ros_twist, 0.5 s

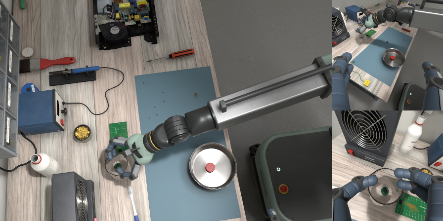R 922 -18 109, 80 14 -58, 33 -91 24, 29, tips 0 -25 130, 12 19 130, -12 23 131. L 604 228 276, 31 -80 -52, -89 -43 13, 126, tips 0 75 145, 12 -74 147, -12 -74 147. Camera 774 231 1121, -3 -36 -93, -99 13 -2

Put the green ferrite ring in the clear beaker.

right_twist: {linear: {x: -0.006, y: -0.002, z: 0.033}, angular: {x: 0.00, y: 0.00, z: 0.00}}
right_gripper: {position: 0.030}
right_thumb: {thumb_x: 0.000, thumb_y: -0.005, thumb_z: -0.001}
right_index: {index_x: 0.000, index_y: 0.007, index_z: 0.000}
right_middle: {middle_x: 0.000, middle_y: 0.005, middle_z: -0.001}
left_twist: {linear: {x: 0.000, y: 0.000, z: 0.000}, angular: {x: 0.00, y: 0.00, z: 0.00}}
left_gripper: {position: 0.126}
left_thumb: {thumb_x: 0.000, thumb_y: 0.000, thumb_z: 0.000}
left_index: {index_x: 0.000, index_y: 0.000, index_z: 0.000}
left_middle: {middle_x: 0.000, middle_y: 0.000, middle_z: 0.000}
